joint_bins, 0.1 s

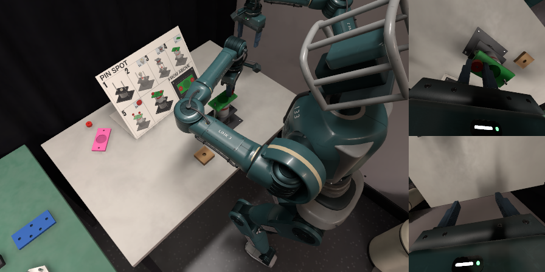R joints 115 47 -107 84 -73 94 -50, 513 -287 1027, 0 1 -100, 100 -9 0, 80. L joints 94 7 -84 90 -86 97 -81, 416 -43 971, 0 1 -100, -28 96 1, 24. Torso joints 344. Base. Camera 1 602 1767, 37 -43 -83, -76 -65 0

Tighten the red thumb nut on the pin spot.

128 128 128 128 128 128 128 185 128 127 129 127 127 129 96 1 128 128 128 128
